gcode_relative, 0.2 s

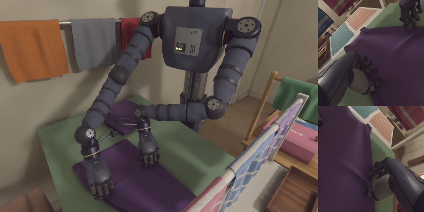R 646 -70 832, 7 -2 -100, 36 93 0, 35, tips 15 22 124, 21 72 125, 4 72 125, -13 72 122, -28 75 109. L 462 -12 832, 6 -4 -100, -55 -83 0, 35, tips 15 -22 124, 21 -72 125, 4 -72 125, -13 -72 122, -28 -75 109. Base. Camera 878 284 1441, -74 -41 -53, -50 87 3

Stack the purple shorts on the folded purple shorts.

T1 G91 G1 X0.1 Y0.0 Z0.9 A0.0 B0.0 C0.0 S39.3
T2 G91 G1 X0.0 Y0.0 Z0.0 A0.0 B0.0 C0.0 S40.0
